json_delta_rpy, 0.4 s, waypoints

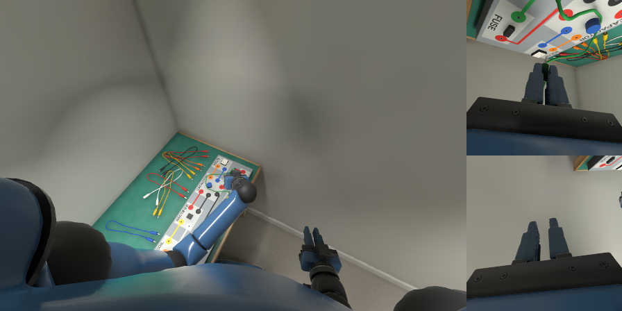R 284 -216 255, 87 0 -49, 0 100 0, 18. L 510 90 141, 62 36 -70, -30 93 21, 10. Base. Camera 101 11 900, 57 9 -82, 16 -99 0

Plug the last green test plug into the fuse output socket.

{"right": {"position": {"x": 0.0, "y": 0.1, "z": 0.0}}, "left": {"position": {"x": 8.7, "y": -29.3, "z": -36.3}, "rotation": {"roll": -8.9, "pitch": -5.7, "yaw": 11.9}, "grip": 0.01}, "base": {"forward": 0.1, "left": 0.0, "turn_left": 0.0}}
